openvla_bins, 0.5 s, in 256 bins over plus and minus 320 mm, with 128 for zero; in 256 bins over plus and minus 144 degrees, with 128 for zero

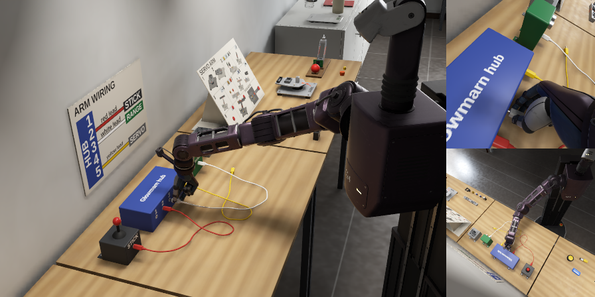R -148 160 1651, -36 93 12, 43 5 90, 6, tips 11 29 104, 21 47 106, 6 49 105, -8 36 47, -19 35 43. Base. Camera 1003, -4 -87 -50

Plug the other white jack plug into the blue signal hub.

124 127 128 128 128 128 0 128 128 128 128 128 128 128 128 128 128 128 128 128 128 128 128 128 128
